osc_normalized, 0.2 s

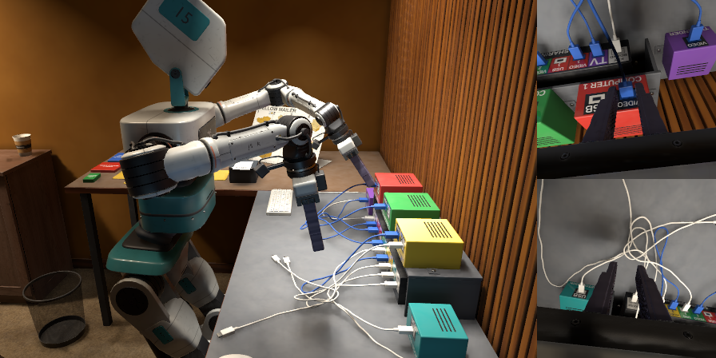R 467 -339 188, 21 2 -98, -8 100 0, 30. L 638 122 170, 55 1 -83, -1 100 0, 30. Base. Camera 453 -1187 634, -10 94 -33, 99 10 -2

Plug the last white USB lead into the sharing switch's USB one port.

[-0.032, 0.065, -0.035, 0.007, -0.020, 0.208, 0.36, -0.073, 0.009, 0.075, 0.000, 0.000, 0.000, 0.54, -0.002, 0.000, 0.000]
